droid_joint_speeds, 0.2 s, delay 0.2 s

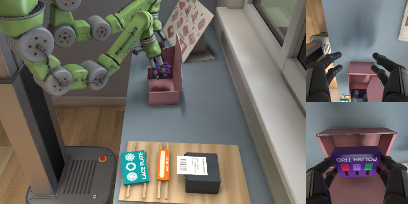R joints -48 15 41 68 113 140 73, 480 164 872, 31 3 -95, -10 100 0, 94, tips 18 -55 147, 18 54 148, -18 54 147, -18 -55 148. L joints 33 -16 87 42 87 -165 -127, 438 378 864, 2 -21 -98, 99 11 0, 75, tips 18 46 147, 18 -46 146, -18 -46 146, -18 46 147. Torso joints 617. Base. Camera 492 -992 1623, -3 77 -64, 100 4 0

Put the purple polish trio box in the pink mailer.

[0.01, 0.01, -0.25, 0.10, 0.20, -0.26, 0.22, 0.38, 0.000, 0.000, 0.000, 0.000, 0.000, 0.000, 0.000, 0.000, 0.000, 0.000, 0.000, 0.000, 0.00, 0.00, 0.00, 0.00, 0.00, 0.00, 0.00, 0.40, 0.000, 0.000, 0.000, 0.000, 0.000, 0.000, 0.000, 0.000, 0.000, 0.000, 0.000, 0.000, -0.001, 0.000, 0.000, 0.00]
